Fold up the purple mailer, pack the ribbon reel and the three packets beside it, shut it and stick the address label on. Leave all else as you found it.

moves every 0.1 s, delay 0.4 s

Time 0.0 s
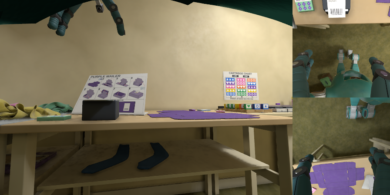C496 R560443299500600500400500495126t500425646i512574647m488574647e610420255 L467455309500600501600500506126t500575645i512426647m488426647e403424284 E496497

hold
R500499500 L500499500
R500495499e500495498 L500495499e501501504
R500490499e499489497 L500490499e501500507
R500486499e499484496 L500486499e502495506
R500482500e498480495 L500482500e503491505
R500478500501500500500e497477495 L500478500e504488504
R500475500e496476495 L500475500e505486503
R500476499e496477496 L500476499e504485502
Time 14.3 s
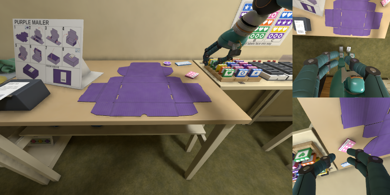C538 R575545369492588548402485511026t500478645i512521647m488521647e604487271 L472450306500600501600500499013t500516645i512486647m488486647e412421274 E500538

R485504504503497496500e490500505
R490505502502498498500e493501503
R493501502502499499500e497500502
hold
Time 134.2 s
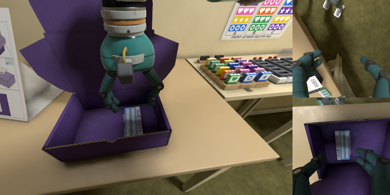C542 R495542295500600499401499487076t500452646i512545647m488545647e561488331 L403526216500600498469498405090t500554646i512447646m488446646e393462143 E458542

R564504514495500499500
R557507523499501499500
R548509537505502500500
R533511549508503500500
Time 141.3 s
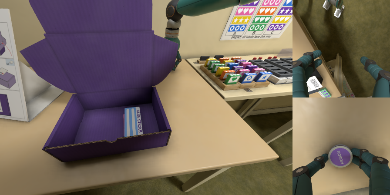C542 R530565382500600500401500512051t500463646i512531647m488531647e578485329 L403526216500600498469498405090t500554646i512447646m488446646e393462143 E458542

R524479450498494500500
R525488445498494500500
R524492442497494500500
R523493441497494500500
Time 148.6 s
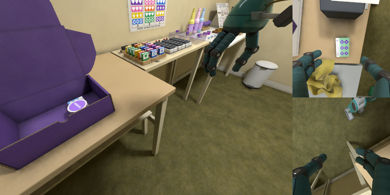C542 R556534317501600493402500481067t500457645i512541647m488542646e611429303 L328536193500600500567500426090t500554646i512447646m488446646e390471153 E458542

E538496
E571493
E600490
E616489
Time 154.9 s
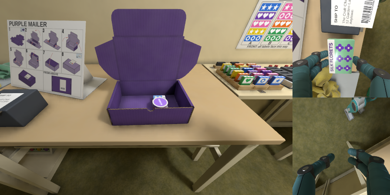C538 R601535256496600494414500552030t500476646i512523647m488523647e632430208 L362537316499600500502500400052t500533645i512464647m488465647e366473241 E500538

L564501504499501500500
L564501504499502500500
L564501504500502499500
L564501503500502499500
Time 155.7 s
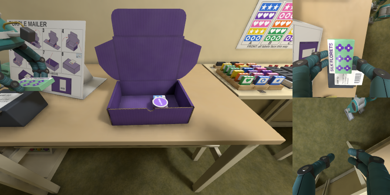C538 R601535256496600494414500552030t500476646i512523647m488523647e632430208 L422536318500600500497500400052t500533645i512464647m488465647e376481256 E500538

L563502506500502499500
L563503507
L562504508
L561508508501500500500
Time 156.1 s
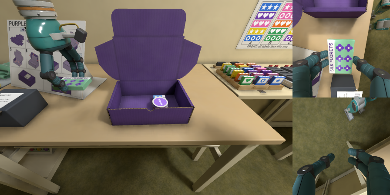C538 R601535256496600494414500552030t500476646i512523647m488523647e632430208 L447536319499600500496500400052t500533645i512464647m488465647e391486270 E500538

L551521507
L538536506
L520545503
L505548501
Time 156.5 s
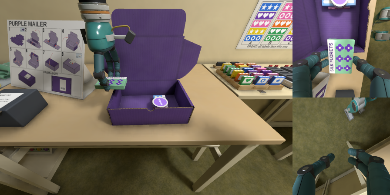C538 R601535256496600494414500552030t500476646i512523647m488523647e632430208 L478538322500600500495500400052t500533645i512464647m488465647e412489281 E500538

L498540500e504514494
L499528499e503508496
L499514500501500500500e501505498
hold
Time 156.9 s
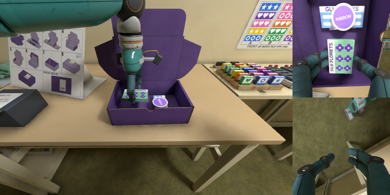C538 R601535256496600494414500552030t500476646i512523647m488523647e632430208 L492551324500600500495500400052t500533645i512464647m488465647e429495283 E500538

hold
hold
Lt500497500i500503500m500503500
L499500500t500499500i500500501m500499500
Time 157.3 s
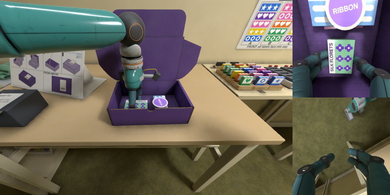C538 R601536256496600494414500552030t500476646i512523647m488523647e632431208 L492564324500600501495501400052t500534645i512465646m488465647e431500281 E500538

L499493500t500501500i500498500m500498500
L500484500t500503500i500497500m500497500
L500474501t500504500i500496500m500496500
L499469500500501500500t500507500i500495500m500495500
L494461496502505500500i500497500m500496500
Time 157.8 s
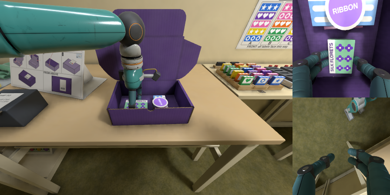C538 R601535256496600494414500552030t500476646i512523647m488523647e632430209 L492564324500600501495501400053t500535646i512464647m488465647e430500281 E500538

L489456494503507500500m500498500
L491471495502505500500
L497490498
hold
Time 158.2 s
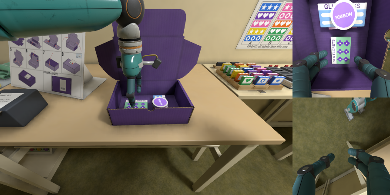C538 R601535256496600494414500552030t500476646i512523647m488523647e632430208 L491552324500600501493501400063t500540646i512460647m488460647e429496283 E500538

hold
R492493515503492501500 L482488494506512500500t500496500i500504500m500504500
R483486531505483503500 L464476487513524500500t500488500i500512500m500512500
R476481541507477504500 L458477486515527500500t500488500i500512500m500512500
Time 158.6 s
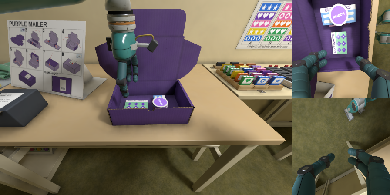C538 R601535256496600494414500552030t500476646i512523647m488523647e632430209 L488542322500600505487505401066t500542645i512459647m488459647e423491284 E500538

R474480546508474504500 L461485488515527500500t500488500i500512500m500512500e445486475
R474480549508473505500 L465488493515528500500t500497499i500503499m500503499
R474480549509472505500 L469488497515528500500t500486497i500511498m500510498
R473480549509472505500 L472488500514528500500t500497500i500502500m500502500
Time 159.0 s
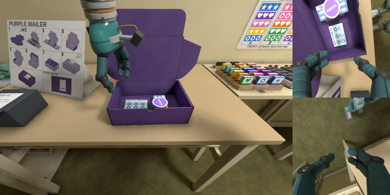C538 R596531265494600499407495536030t500476646i512523647m488523647e634434210 L478535319503598517465517408053t500536646i512465647m488465647e412489281 E500538

R473480549509472504500 L474487502514528500500t500488497i500509498m500509498
R473480550509471504500 L476488504515528500500t500502501i500501501m500501501
R473481550509471505500e482523544 L477488505515528500500t500493498i500506499m500505499
R473482550510471505500 L479488507515528500500t500504502i500498501m500498501
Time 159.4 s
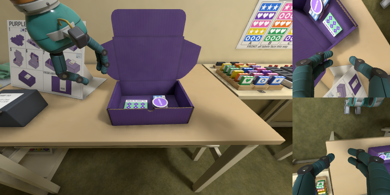C538 R584522287485599507401485493030t500476646i512523647m488523647e638454221 L464529317514592537431536437032t500524644i512475646m488475646e388483269 E500538

R473482549510470505500 L481488508515528500500
R475485546510470505500 L482489509515527500500t500505502
R477487543510472505500 L483488510515526500500
R479491537509473505500 L485489510514525500500
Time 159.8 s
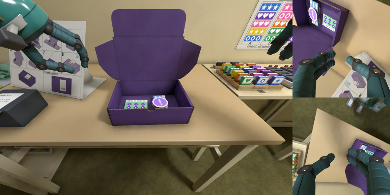C538 R572514310473596511416482449030t500476646i512523647m488523647e633469241 L454523319533582547413545481023t500519644i512480646m488479646e373476253 E500538

R481496532509474504500 L487491510513524500500
R483503528509474504500 L488492510514525500500e498520494
R482512524509473505500 L489492511514526500500e502534499
R481519519508476504500 L490494512514527500500e507534506
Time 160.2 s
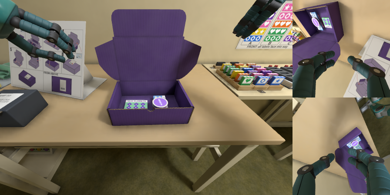C538 R562507330461592510448486416030t500476646i512523647m488523647e621474259 L447518323552572547415545527030t500524646i512477646m488477646e366468242 E500538

R483520513507484503500 L494492514516528500500
R487521506504492501500 L498496516516528500500
R494513502501497500500 L504499520516528500500
R499502501 L511502523515528501500
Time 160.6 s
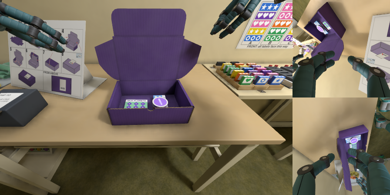C538 R554509340453588503481494402030t500476646i512523647m488523647e608477271 L443514327566564539429537560030t500524646i512477646m488477646e365475240 E500538

R500500500 L521509524515528501500
L527514521513523500500
L527515514508514500500
L521512508504507501500
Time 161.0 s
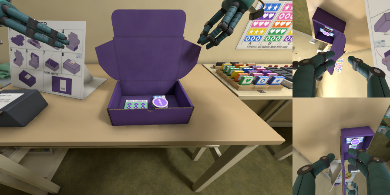C538 R549516344450587501498500400030t500476646i512523647m488523647e602481274 L442512335581555520467516593030t500524646i512477646m488477646e373487249 E500538

L510507503502502501500
L502502500
hold
hold
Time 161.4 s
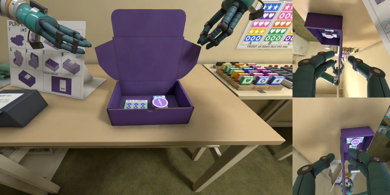C538 R549517344450587501498500400030t500476646i512523647m488523647e602481274 L453517342585553503496501600030t500524646i512477646m488477646e390493266 E500538

R497506500t500505500i500495500m500495500 L505504501t500495500i500504500m500504500e499500500
R494512500 L511507500500499500500e500502500
R492514499500501500500t500505500i500495500m500495500 L513508500t500495500i500504500
R492511500t500504499i500497499m500497499 L513506500500499500500t500496500i500504500m500504500
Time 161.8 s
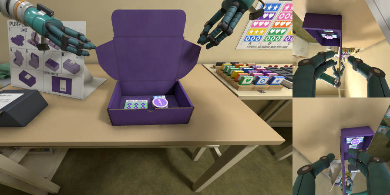C538 R549517344450587501498500400030t500476646i512523647m488523647e602481274 L455518343585553503497499600030t500524646i512477646m488477646e392493267 E500538

R493513499t500512495i500491497m500491497 L512508500500498500500t500497499i500502500m500501500
R493512499t500504499i500497499m500497499 L511507499t500488495i500508497m500508497
R496506500t500510497i500492498m500492498 L507503500t500497499i500501500m500501500
R499502500t500498502i500501501m500501501 L502501500t500491497i500507498m500507498
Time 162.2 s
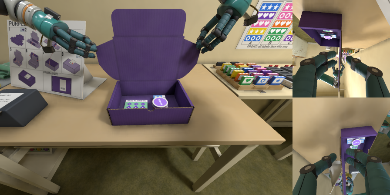C538 R546521344450587502497500400020t500481646i512518647m488518647e602483274 L459520343585553504496500600021t500519646i512481646m488481646e392494267 E500538

Rt500495502i500503502m500503502 Lt500506503i500498502m500499502
Rt500492503
Rt500501501i500498501m500498501 Lt500501503i500500502m500500502
Ri500495500m500495500 Lt500497501i500504501m500504501
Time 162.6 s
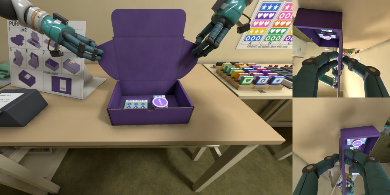C538 R544525344450587502497500400006t500489643i512512645m488512645e601485274 L463523343585553505494500600009t500512643i512485645m488485645e393496267 E500538

Rt500505500 Lt500495500i500505500m500505500
Rt500505500i500495500m500495500 Lt500494500i500506500m500506500
Rt500505500i500495500m500495500 Lt500494500i500506500m500506500
Rt500505500i500495500m500495500 Lt500495500i500506500m500506500
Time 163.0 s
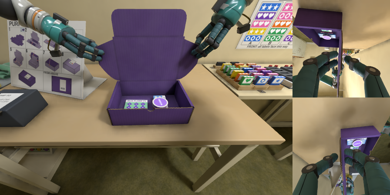C538 R544525343450587502497500400012t500485646i512514647m488514647e601485274 L463523343585553505494500600012t500514646i512485647m488485647e393496267 E500538

Rt500501500i500499500m500499500 Lt500495497i500505498m500505498
Rt500511494i500492496m500491496 Lt500483490i500513493m500513493
R500500499500503500500t500522487i500484491m500483491 L500501500500498500500t500473482i500521488m500521488
R499500496500513500500t500529480i500478487m500477486 L500501496500487501500t500471480i500523487m500523487
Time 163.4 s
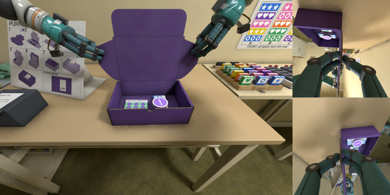C538 R544525343450587502497500400002t500490646i512509647m488509647e601485274 L463523343585553505494500600001t500509646i512491647m488490647e393496267 E500538

R499500492500525500500t500528482m500477487 L500500491500475501500t500471481m500523487
R499500490501529500500e525503481 L501500488501471500500e465497464
R498500491500528500500i500479489 L502500489501471500500
R498500492500525501500m500476487 L503501490500474500500e479488479
R498500492500523501500 L505501490500477500500e489500484
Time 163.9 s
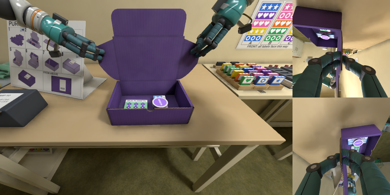C538 R543525343450587506488500401000t500493645i512506646m488507646e603486272 L463523342584554512486500599000t500507645i512493646m488493646e390497264 E500538

R497500492500522500500 L506501490500478500500e497512488
R495500493499522500500 L507501490500478500500e505523491
R494500493499523500500 L508501491500478500500e514533494
R493500494500524500500 L510501493500476500500
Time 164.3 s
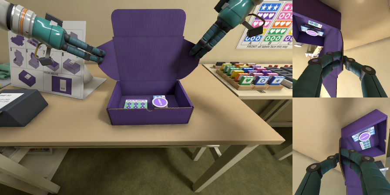C538 R542525339457586526450501414000t500493644i512505645m488508646e612487265 L464523338571553545447499585000t500507645i512494646m488492646e377494252 E500538

R492500494500524500500 L510501493500475500500
R492500494500524501500 L511501494500475500500
R491500495500524501500 L512501495500476501500
R490500496499524500500i500481490 L513501496500475501500
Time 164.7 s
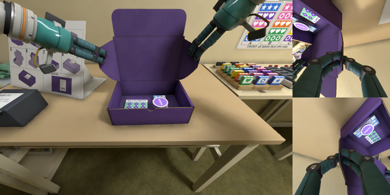C538 R541525336468587538424500435000t500493645i512505645m488508646e613488264 L467523334554553566423499564000t500507645i512494646m488492646e379503248 E500538

R490500496499524500500 L513501497500475501500
R490500497500524500500 L513501497500475501500
R490500498500524500500 L513500498500475501500
R490500499500524500500 L513500499500476501500
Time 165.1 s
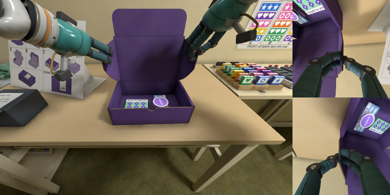C538 R537525334483586548406500466000t500493645i512505645m488508646e609490266 L470523332527552581405500532000t500507645i512494646m488492646e393518250 E500538

R491501499500522500500 L512500500500478501500
R495502497503512500500 L507502497503488501500
R500504494507501500500 L501504492507498501500
R502507489511498500500 L499507488511501500500
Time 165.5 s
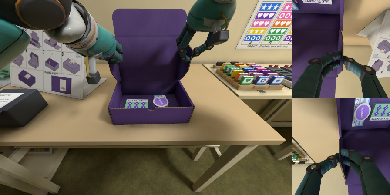C538 R533525332501586550400500501000t500493644i512505645m488508646e599493273 L475523331496552585400500495000t500507645i512494646m488492646e415526257 E500538

R502510487514500500500 L500509486514501500500
R501512486515500501500 L500512486516500501500i500521489m500524487
R501514486516500501500 L501514485517500501500
R502515487517501500500 L501515486517500501500
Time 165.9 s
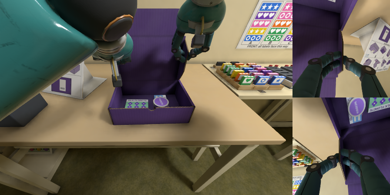C538 R531525332510585552402499520000t500493644i512505645m488508646e593495274 L477523330479549584403500476000t500507645i512494646m488492646e425528258 E500538

R501516488517501500500 L500516487517500501500
R501517490517500500500m500475486 L500518488517500501500
R501517490517500500500 L500518489517500501500
R501517491516500500500 L500518490516500501500
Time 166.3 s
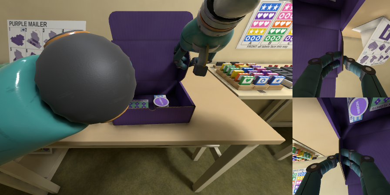C538 R531529325509569572402494518000t500493644i512505645m488508646e598501269 L477528323480527594403506478000t500507645i512494646m488492646e419532250 E500538

R501515493514500501500 L500516492514500501500
R501512495511500501500 L500513494510500500500
R501508497508500500500 L500509496507500500500
R500504499 L500506498504500500500
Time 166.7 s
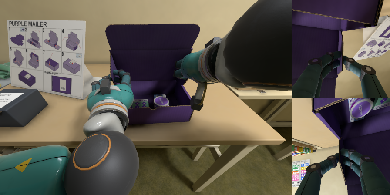C538 R532535320509548587402489516000t500493644i512505645m488508646e601509261 L477534318480501598403511480000t500507645i512494646m488492646e416536243 E500538

R500502500501501500500
R500500500
hold
hold
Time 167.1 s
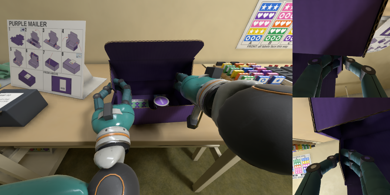C538 R532540318508533594402486513000t500493644i512505645m488508646e601515256 L478539315480484597402513482000t500507645i512494646m488492646e417537240 E500538

hold
hold
R500499501
hold
R500499500
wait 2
Rt500515493i500490496m500486494
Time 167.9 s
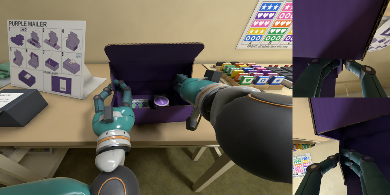C538 R532540318509532594402486514000t500493644i512505645m488508646e601515256 L478539315481483597402514483000t500507645i512494646m488492646e417538240 E500538

Rt500501500i500499500m500499500
R500500499t500499500i500501500m500501500
R500499496t500498500i500503500m500503500
R500495486499500501500t500497499i500504500m500503500
R502491475497500503500t500493499i500509500m500508500
R512487470492499509500t500483499i500517501m500516500
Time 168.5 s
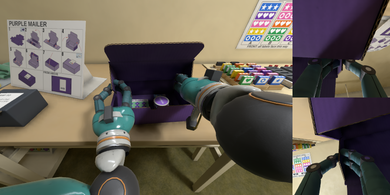C538 R532540318509532594402486514000t500492645i512506646m488508646e601515256 L478539315481483597402514483000t500507645i512494646m488492646e417538240 E500538

R523486473486498515500t500474499i500524501m500522500e537480482
R525491485486498516500t500473500i500528501m500527500e540472483
R521496498488499513500t500480500i500523500m500521500e534476481
R519498504488499512500e526495468
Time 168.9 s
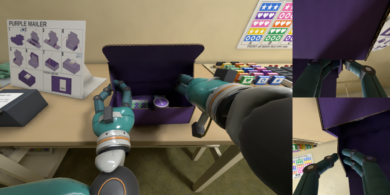C538 R533537310507536593403483514011t500485645i512512646m488514647e602516254 L478539315481483597402514483000t500507645i512494646m488492646e417538240 E500538

R518495505487498514500e519508459
R516492505485498516500m500503500e517501468
R514486506485498517500e519480483
R512485508483498519500i500501500e522466492
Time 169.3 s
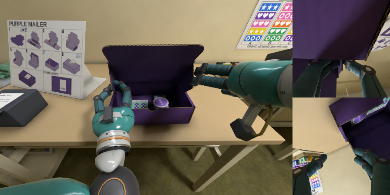C538 R542534305495554584408465517067t500456645i512540647m488541647e617507246 L478539315481483597402514483000t500507645i512494646m488492646e417538240 E500538

R510486509480498521500e520464494
R509484510480497522500e515467497
R507482511481497522500e510474499
R505484511480498522500e504486503
